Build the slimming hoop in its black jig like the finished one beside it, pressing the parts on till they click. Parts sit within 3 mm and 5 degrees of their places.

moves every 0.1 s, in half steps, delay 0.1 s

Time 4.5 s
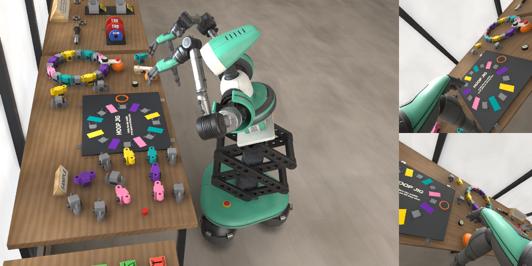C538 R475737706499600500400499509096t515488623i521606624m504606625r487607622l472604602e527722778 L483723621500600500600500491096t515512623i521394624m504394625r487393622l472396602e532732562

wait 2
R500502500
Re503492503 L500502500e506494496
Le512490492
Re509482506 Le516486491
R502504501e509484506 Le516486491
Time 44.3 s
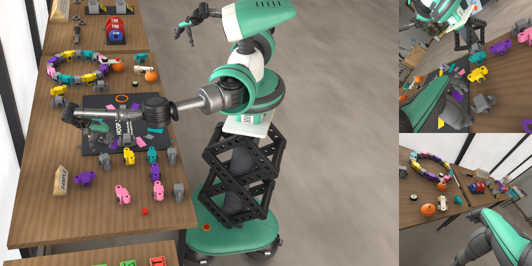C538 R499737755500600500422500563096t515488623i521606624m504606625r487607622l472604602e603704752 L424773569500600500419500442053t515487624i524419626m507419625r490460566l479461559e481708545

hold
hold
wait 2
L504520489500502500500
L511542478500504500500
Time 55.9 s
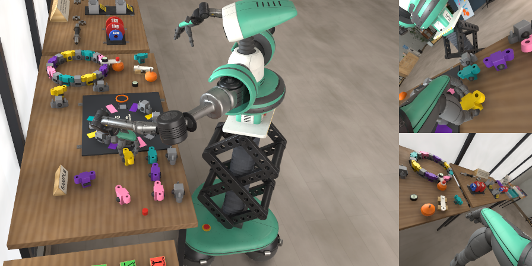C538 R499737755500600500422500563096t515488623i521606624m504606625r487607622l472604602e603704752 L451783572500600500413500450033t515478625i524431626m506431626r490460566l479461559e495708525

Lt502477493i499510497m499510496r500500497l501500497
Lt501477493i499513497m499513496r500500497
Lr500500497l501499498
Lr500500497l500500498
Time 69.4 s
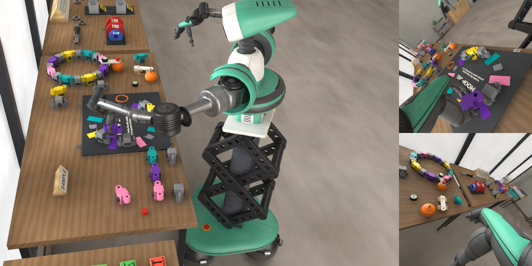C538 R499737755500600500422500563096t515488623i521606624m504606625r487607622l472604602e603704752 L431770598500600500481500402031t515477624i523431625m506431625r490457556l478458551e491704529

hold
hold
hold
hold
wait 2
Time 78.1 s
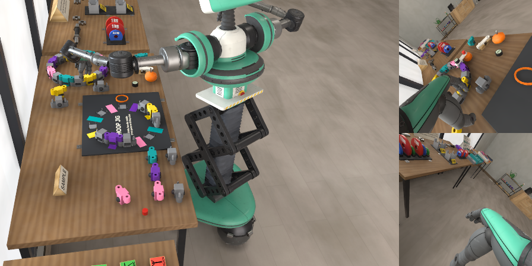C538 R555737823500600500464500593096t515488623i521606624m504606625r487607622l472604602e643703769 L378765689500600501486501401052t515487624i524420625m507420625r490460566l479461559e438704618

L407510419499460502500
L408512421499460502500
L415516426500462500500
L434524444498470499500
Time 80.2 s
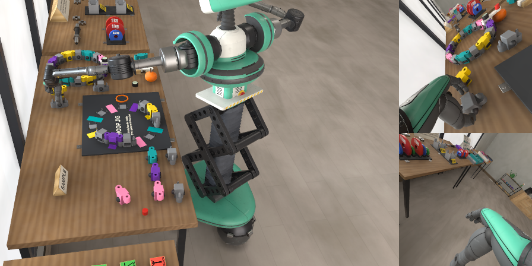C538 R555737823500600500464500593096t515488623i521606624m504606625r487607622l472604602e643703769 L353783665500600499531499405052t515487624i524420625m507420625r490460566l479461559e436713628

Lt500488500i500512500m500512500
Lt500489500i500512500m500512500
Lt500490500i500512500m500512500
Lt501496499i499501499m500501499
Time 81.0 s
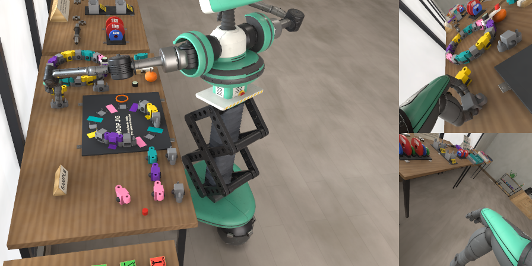C538 R555737823500600500464500593096t515488623i521606624m504606625r487607622l472604602e643703769 L353783665500600500531500405031t515476624i524430625m506430625r490460564l479461558e436713628

Lr500500497l501500498
Lr500500497l500500498
Lm499511496r500500497l500500498
L500496500
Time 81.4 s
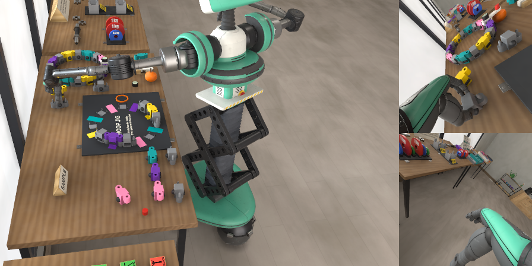C538 R555737823500600500464500593096t515488623i521606624m504606625r487607622l472604602e643703769 L353783665500600500531500405031t515476624i524431625m507431625r490460561l479461555e436713628

L500478500r500499497l500499498
L501454496500498500500
L513426488500490500500
L528412477500478500500t501478494r500499499l500499499
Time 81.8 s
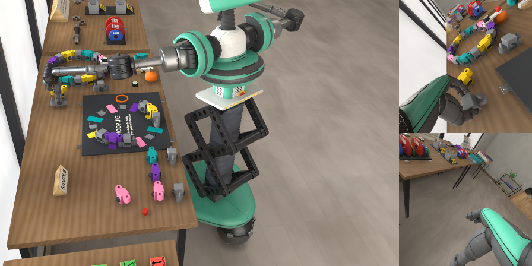C538 R555737823500600500464500593096t515488623i521606624m504606625r487607622l472604602e643703769 L353779664500600500532500405031t515476624i524431625m506431625r490459558l479460553e436710625

L546432460501460498500
L560462451501448498500
L571484444501440498500r499499499l500499499
L582492438503432499500e595498395
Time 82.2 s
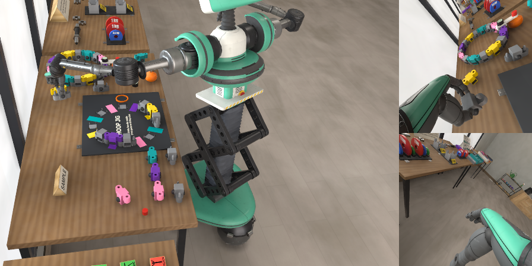C538 R555737823500600500464500593096t515488623i521606624m504606625r487607622l472604602e643703769 L361765657500600499555499417031t515476624i524431625m506431625r490458557l478459552e447703601

L590498430503426499500e606498406
L592498429503422499500e599492427
L591500428501422498500e593486444
L591502428501422498500e588490457
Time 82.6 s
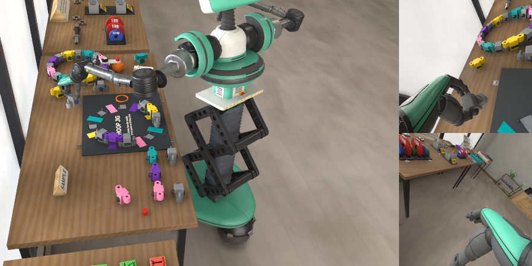C538 R555737823500600500464500593096t515488623i521606624m504606625r487607622l472604602e643704769 L382764641500600501593501462031t515476624i524431625m506431625r489458556l478458551e474702579

L585510430501424498500e577494468
L576534437501432498500e560500478
L557550454501450498500
L529556475499474497500
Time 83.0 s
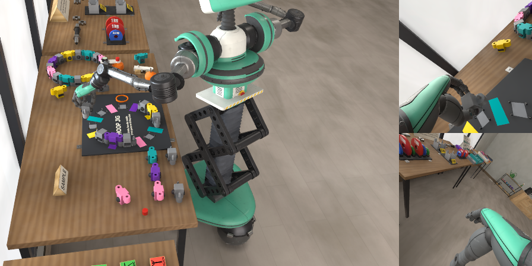C538 R555737823500600500464500593096t515488623i521606624m504606625r487607622l472604602e643703769 L397767628498600502600501508031t515476624i524431625m506431625r489458556l478458551e486701574

L509546493
L500524500
L500506500
hold
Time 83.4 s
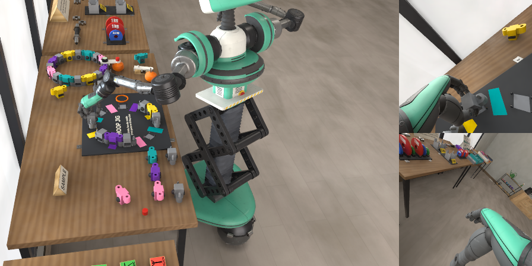C538 R555737823500600500464500593096t515488623i521606624m504606625r487607622l472604602e643703769 L401776625499600502598501519031t515476624i524431625m506431625r489458556l478458551e486701574

hold
hold
hold
hold
L501502503497498501500
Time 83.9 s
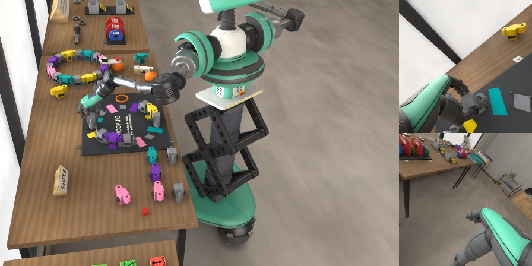C538 R555737823500600500464500593096t515488623i521606624m504606625r487607622l472604602e643703769 L401776625499600502598500519031t515476624i524431625m506431625r489458556l478458551e486701574

L503504503497496503500
L503508503
L502510501
L500512500
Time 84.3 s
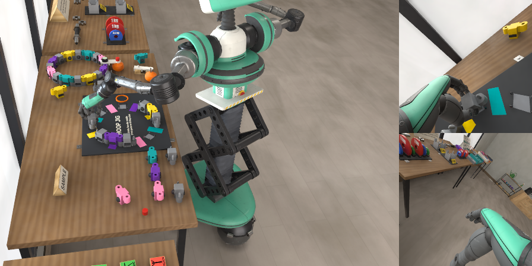C538 R555737823500600500464500593096t515488623i521606624m504606625r487607622l472604602e643703769 L402777626498600500598502521031t515476624i524431625m506431625r489458556l478458551e486702574

L500514500
L500516500
L500514500
hold
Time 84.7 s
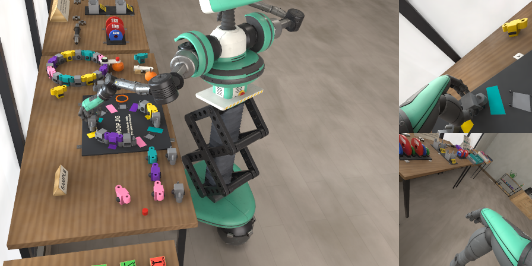C538 R555737823500600500464500593096t515488623i521606624m504606625r487607622l472604602e643703769 L402780626498600500598502521031t515476624i524431625m506431625r489458556l478458551e484702575

L500502500
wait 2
Lt501488497i499506498m500506498
Lt501500500i500501500m500501500
Lt500501500i500499500m500499500
Lt500501500i500498500m500498500
Lt500501500i500498500m500498500
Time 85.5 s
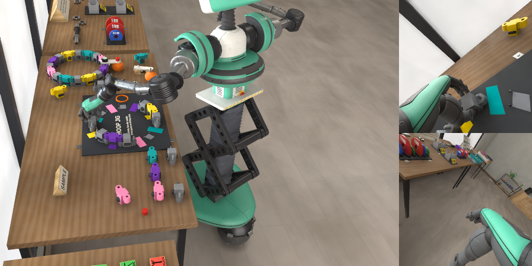C538 R555737823500600500464500593096t515488623i521606624m504606625r487607622l472604602e643703768 L402781626498600500598502521035t515479624i524429625m506429625r489458556l478458551e484702575

Lt500502500i500497500m500497500
Lt500505500i500495500m500495500r500500503l501502502
Lt500504500m500496500r500501504l500501502
Lr501503504l500501504
Lr500501505l500501503
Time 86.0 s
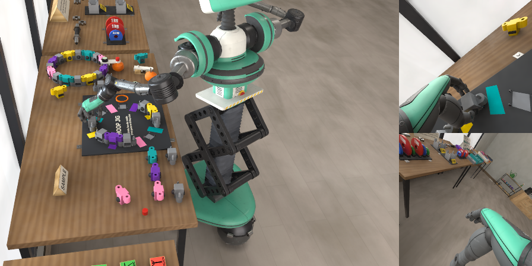C538 R555737823500600500464500593096t515488623i521606624m504606625r487607622l472604602e643703769 L402781626498600500598502521043t515483624i524424625m506424625r490458559l478459552e484702575

L497486501r500500504l501502504
L493462506500502500500r500499503l501501503e507504498
L478446524500512500500t500504500i499496500m500496500r500500502l501501503
L453444548500526500500r500500502
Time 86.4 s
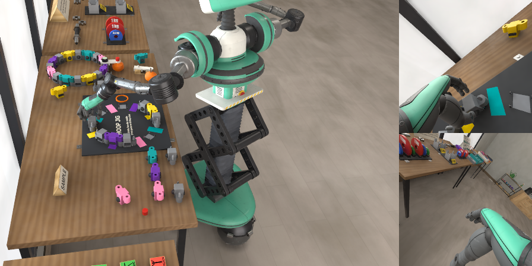C538 R555737823500600500464500593096t515488623i521606624m504606625r487607622l472604602e642704769 L400776627498600500598502519045t515483624i524424625m507423625r490459564l479461557e484702575

L429458571498538499500i500497500l500500502
L416480583498544499500r500500501
L413496586500546500500
L413500586500546500500
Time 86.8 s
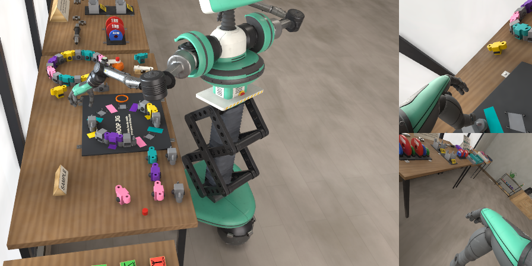C538 R555737823500600500464500593096t515488623i521606624m504606625r487607622l472604602e643704769 L388769639499600500600501496052t514487624i524420625m507420625r490460566l479461559e472702580

L414498587500546500500
L414498589500548500500
L412498588500548500500
L412500588499546502500
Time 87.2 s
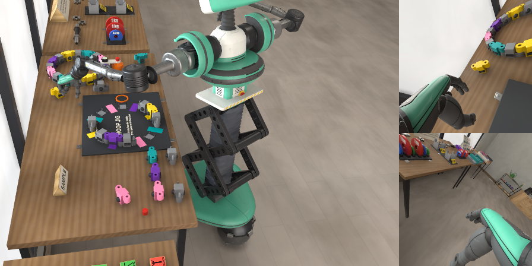C538 R555737823500600500464500593096t515488623i521606624m504606625r487607622l472604602e643704769 L369769658500600500593500462052t514487624i524420625m507420625r490460566l478461560e454703593

L416500583499544502500
L421502576499542502500e438508620
L431506567499536502500
L446514550501528503500
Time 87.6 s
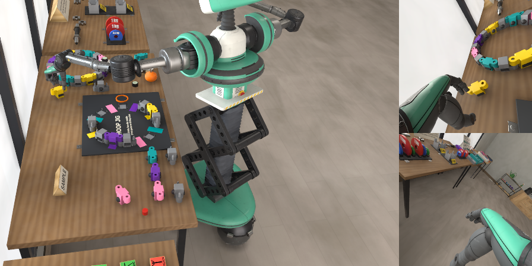C538 R555737823500600500464500593096t515488623i521606624m504606625r487607622l472604602e643703769 L350769677501600499573499432052t514487624i524420625m507420625r490460566l478461560e437706623

L469528531501518503500
L485518511
L496504500499502502500
hold
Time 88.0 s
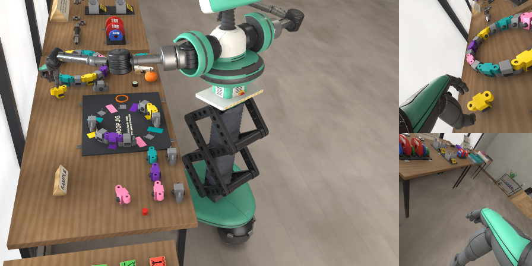C538 R555738823500600500464500593096t515488623i521606624m504606625r487607622l472604602e643703769 L344773683500600500565500424052t514487624i524420625m507420625r490460566l478461560e435709634

L502500501
hold
hold
hold
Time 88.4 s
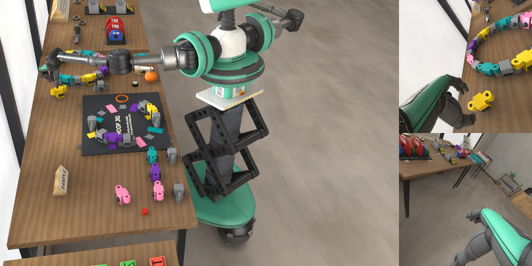C538 R555737823500600500464500593096t515488623i521606624m504606625r487607622l472604602e643703769 L344773683499600500565500424052t514487624i524420625m507420625r490460566l478461560e435709634

hold
L512520509501500498500
L521542519
L518552515
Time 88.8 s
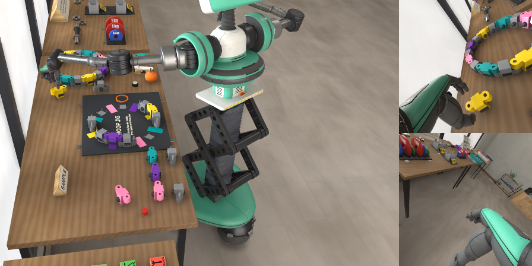C538 R555737823500600500464500593096t515488623i521606624m504606625r487607622l472604602e643703769 L346777685500600500565500424052t514487624i524420625m507420625r490460566l478461560e435711633

L508544507
L503526503
hold
hold
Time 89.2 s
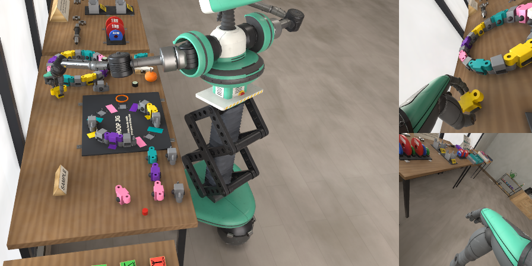C538 R555737823500600500464500593096t515488623i521606624m504606625r487607622l472604602e643703769 L347783686500600500565500424052t514487624i524420625m507420625r490460566l478461560e435713634

Lt501497500i500503500m500503500
Lt501491500i500508500m500509500
Lt500488500i500512500m500512500
Lt500489500i500512500m500512500
Lt500490500i500512500m500513500
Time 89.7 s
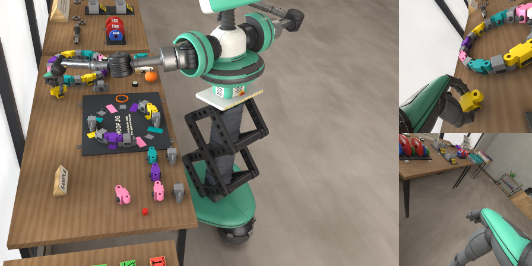C538 R555737823500600500464500593096t515488623i521606624m504606625r487607622l472604602e643703769 L347783686500600500565500424037t515479624i524428625m507428626r490460566l478461560e435713634

Lt501496499i499501499m500502499
Lt502486496i499503498m499504497r500500498l501500498
Lt502476493i498507497m499507495r500500497
Li499510497m499509495r500500497l501500497
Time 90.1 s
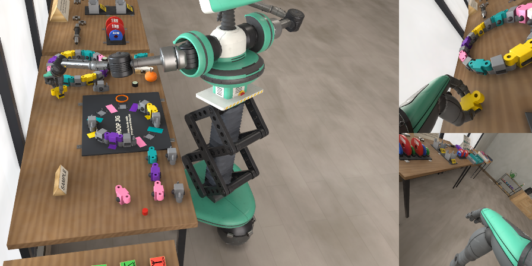C538 R555737823500600500464500593096t515488623i521606624m504606625r487607622l472604602e643703769 L347783686500600500565500424032t516477624i524430625m506431626r490460565l479461559e435713634

Lt501478494i499513497m500513496r500500497
Lr500500497l501500497
Lm500512496r500500497
Lt502477494i498512497r500500497l500500498
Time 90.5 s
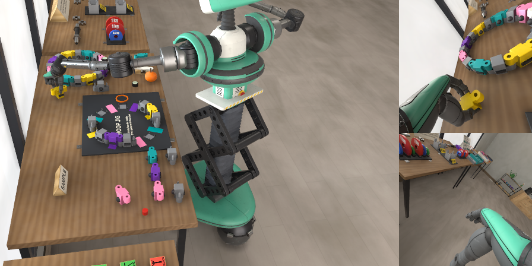C538 R555737823500600500464500593096t515488623i521606624m504606625r487607622l472604602e643703769 L347783686500600500565500424031t515477624i524431625m507431625r490460562l479461556e435713634

L500496500r500499497l500500498
L500476500
L501450496r500499498l500499498
L512422485500508500500
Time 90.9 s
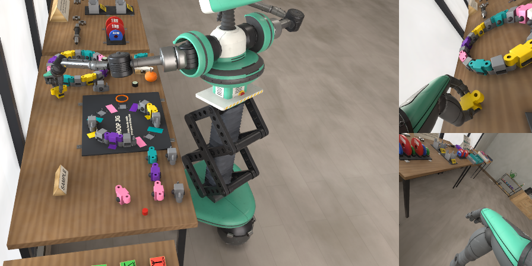C538 R555737823500600500464500593096t515488623i521606624m504606625r487607622l472604602e643703769 L347780686500600500565500424031t515477624i524431625m507431625r490459558l479461553e435711632

L526410467500520500500
L549430442501538498500t502477493r499499499l500499499e519470424
L566462420501554498500e528480418
L575486407501562498500
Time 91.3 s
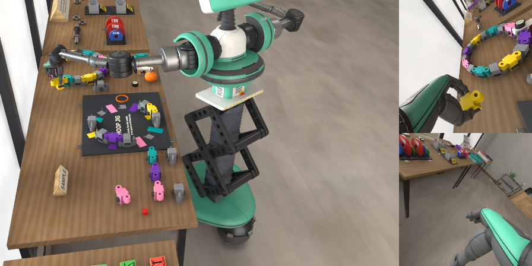C538 R555737823500600500464500593096t515488623i521606624m504606625r487607622l472604602e643704769 L354765677500600500549500413031t515477624i524431625m507431625r490458557l478459551e439705617

L578494404501564498500
L580500405499564497500
L580500405499564497500
L580500405499564497500
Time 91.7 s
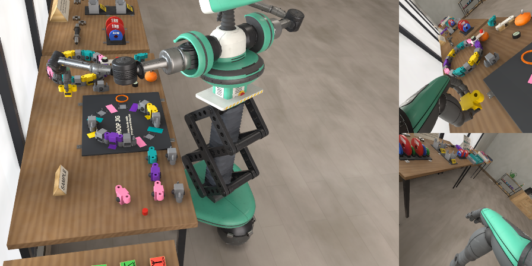C538 R555737823500600500464500593096t515488623i521606624m504606625r487607622l472604602e643704769 L368764660500600499511499401031t515477624i524431625m507431625r490458556l478459551e444704606

L580502405499566497500
L578500406500566496500
L578500404500564496500
L580500405499564497500
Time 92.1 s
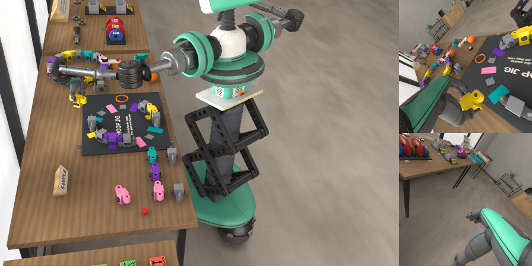C538 R555737823500600500464500593096t515488623i521606624m504606625r487607622l472604602e643704769 L385764640500600498466498406031t515477624i524431625m507431625r490458556l478459551e451702597

L580504405499564497500e539496461
L576512410499562497500
L566522419499556497500
L546538443499538497500
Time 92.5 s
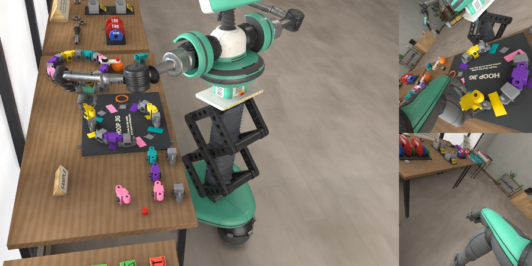C538 R555737823500600500464500593096t515488623i521606624m504606625r487607622l472604602e643703769 L401765621499600498428498431031t515477624i524431625m507431625r490458556l478459551e459701589

L524544473498518499500
L507532492498506499500
hold
L500500500
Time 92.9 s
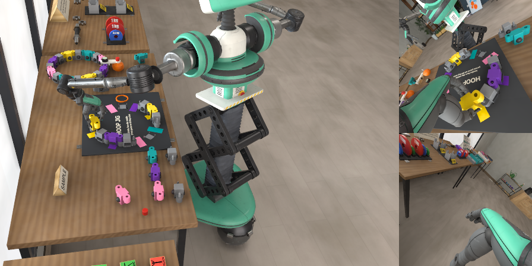C538 R555737823500600500464500593096t515488623i521606624m504606625r487607622l472604602e643703769 L408773613500600497417498445031t515477624i524431625m507431625r490458556l478459551e461700587

hold
hold
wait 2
L497502501501502496500
L495506502504502495500
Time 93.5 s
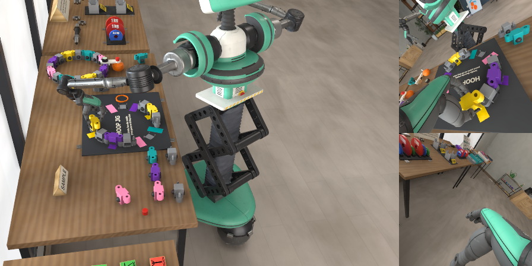C538 R555737823500600500464500593096t515488623i521606624m504606625r487607622l472604602e643703769 L408773613500600497417498445031t515477624i524431625m507431625r490458556l478459551e461700587

L495510502
L497514501
L500518500
L503518499
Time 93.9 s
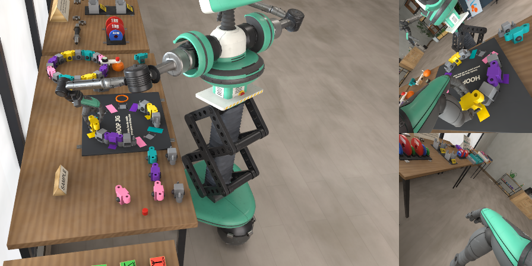C538 R555737823500600500464500593096t515488623i521606624m504606625r487607622l472604602e643703769 L407775613502600499416501445031t515477624i524431625m507431625r490458556l478459551e459701589

L500512500
L500504500
hold
hold
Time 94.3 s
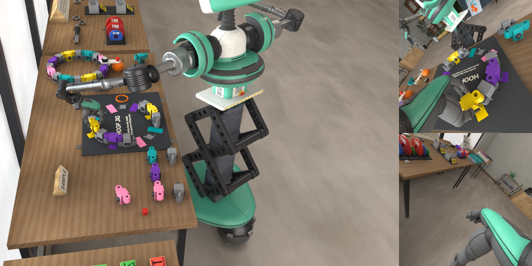C538 R555737823500600500464500593096t515488623i521606624m504606625r487607622l472604602e643703769 L407777613502600499416501445031t515477624i524431625m507431625r490458556l478459551e459701589

L500508500t503468489i498516495m499516494r500499499l500499500
L500516500t504466488i498517495m499517494
L499520502t504465487m498517493
L496520505
L494520509
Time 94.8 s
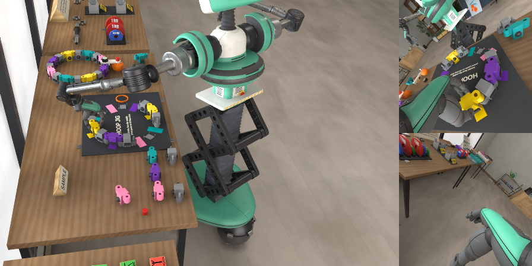C538 R555737823500600500464500593096t515488623i521606624m504606625r487607622l472604602e643703769 L407780613502600499416501445030t515476624i524431625m506432625r490457556l478458551e458702590

L491524512
L488532515
L487538516
hold
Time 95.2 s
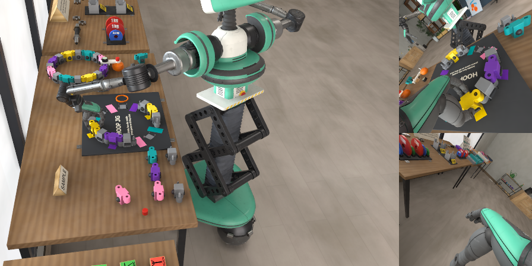C538 R556737823499600500464500593096t515488623i521606624m504606625r487607622l472604602e642703769 L407782614502600498416501445030t518477624i525432625m505432624r490457556l478458551e456702592

L489534513
hold
hold
L493518506
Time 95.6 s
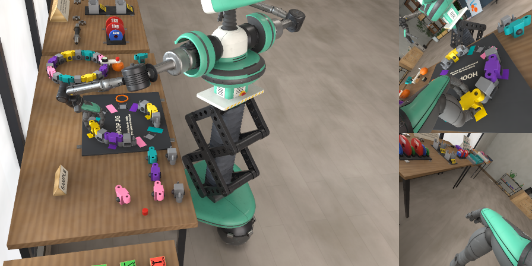C538 R556737823499600500464500593096t515488623i521606624m504606625r487607622l472604602e642703769 L407782614503600498416501445030t519477624i525432625m505433624r490457556l478458551e455703592

L500504500500500500500t500473492i497513497m500512496
L500502500t500491498i499505499m500504499
Lt500501500i501500500m500500499
Lt500501500i501499500m500499500
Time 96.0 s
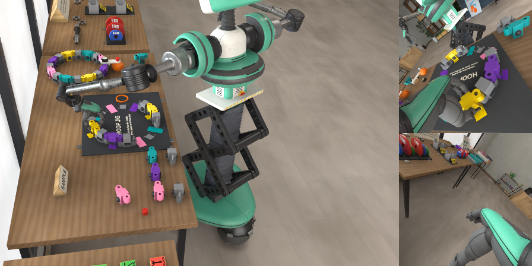C538 R555737823500600500465500594096t515488623i521606624m504606625r487607622l472604602e643704769 L407782614503600498416501446031t518477624i524431625m506432625r490457556l478458551e456702591

Lt500502500i500499500m500499500
Lt500501500i500498500m500498500
L500500500t499504500i500495500m500494500r500501501l500501501
Lt498504500i499495500r500501502l500500503
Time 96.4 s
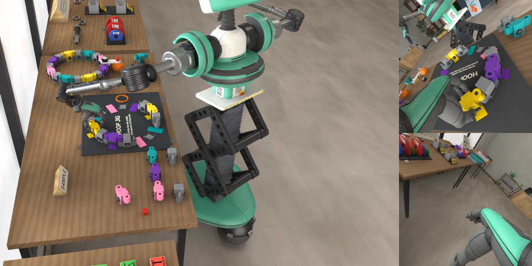C538 R555737823500600500465500593096t515488623i521606624m504606625r487607622l472604602e643704769 L407782614503600498416501446036t519480624i525429625m506430625r490457556l478458551e456702591

Lt497502500m500496501r500502506l500501504
Lr500501504l501503504
L500494500r500502504l501502505
L500470500m501499500r500502503
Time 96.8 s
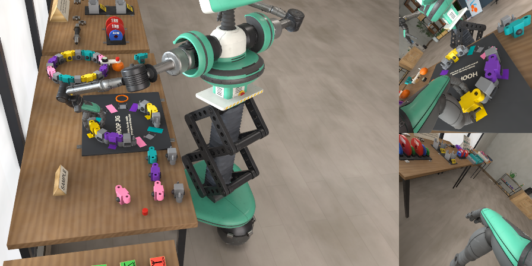C538 R555737823500600500464500593096t515488623i521606624m504606625r487607622l472604602e643703769 L407782614503600498416501446044t516483624i524424625m506424625r490459561l478460555e456702591

L501442503500496500500r500501503
L500418517500476500500l501500502
L498408532500454500500
L497430546502434501500r500499501e540496469
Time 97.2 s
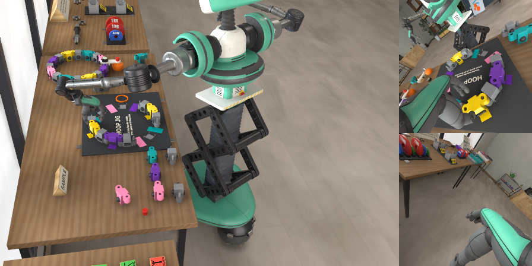C538 R555737823500600500464500593096t515488623i521606624m504606625r487607622l472604602e643703769 L407771615503600498420501440044t516483624i524424625m507424625r490461564l478461559e460700588

L496460554502420501500r500499501
L494484560502414501500r500499501
L494494560502412501500
L496500561502412501500
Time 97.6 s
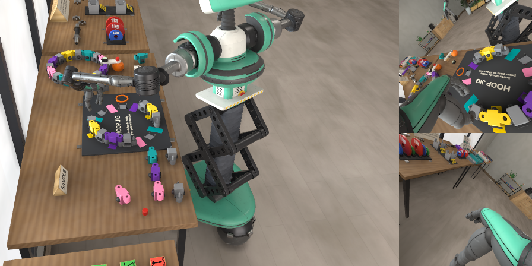C538 R555737823500600500464500593096t515488623i521606624m504606625r487607622l472604602e643703769 L405761628502600500470500405044t516483624i524424625m507423625r490460566l479461560e472698580

L496500559502416501500
L496500548501432503500
L498502533501452503500
L497502518502474501500
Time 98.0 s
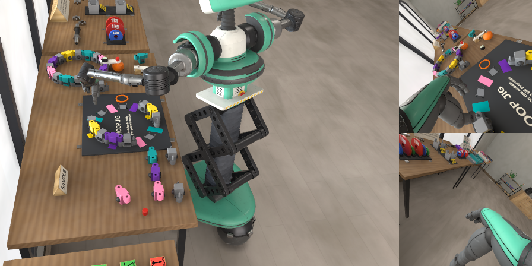C538 R555737823500600500464500593096t515488623i521606624m504606625r487607622l472604602e643703769 L405760639501600501524500403044t516483624i524424625m507423625r490460566l479461560e479694577

hold
hold
hold
hold
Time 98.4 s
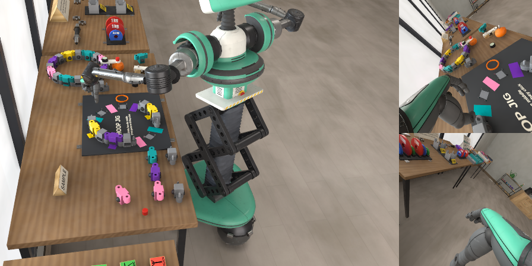C538 R555737823500600500464500593096t515488623i521606624m504606625r487607622l472604602e643703769 L404761640501600502531501405044t516483624i524424625m507423625r490460566l479461560e479693577

B500501503
B499502509
L500500500 B497504517
B496505524
